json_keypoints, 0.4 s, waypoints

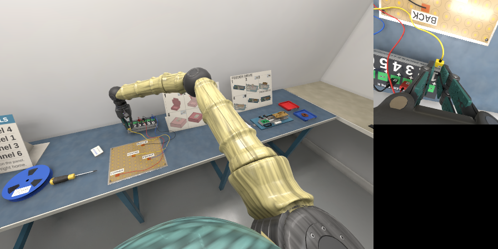R 911 21 80, 1 0 -100, 14 99 0, 16. Base. Head -25 41. Camera 126 -37 681, 68 -32 -66, -43 -90 0
{"arm": {"points": [910.7, 20.8, 200.2, 908.7, 3.3, 80.1, 913.9, 39.3, 80.3]}, "base": [0.0, 0.0, 0.000], "head": [-0.444, 0.716]}

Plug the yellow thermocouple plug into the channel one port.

{"arm": {"points": [912.0, 21.0, 199.6, 921.4, 3.2, 80.1, 926.3, 36.4, 80.3]}, "base": [0.0, 0.0, 0.001], "head": [-0.438, 0.716]}
